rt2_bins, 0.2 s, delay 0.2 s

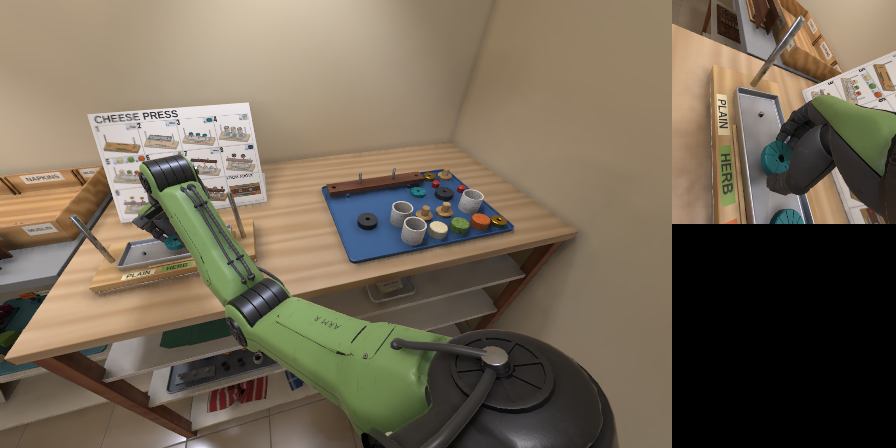R 693 -11 928, 6 -9 -99, 87 50 1, 42, tips 15 17 124, 25 74 125, 6 75 125, -10 43 56. Base. Head -38 41. Camera 117 -52 1352, 59 -46 -66, -61 -79 0

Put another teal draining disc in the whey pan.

0 128 128 125 128 128 128 182 128 128 128 128 128 128 128 128 128 128 128 128 128 128 128 128 128
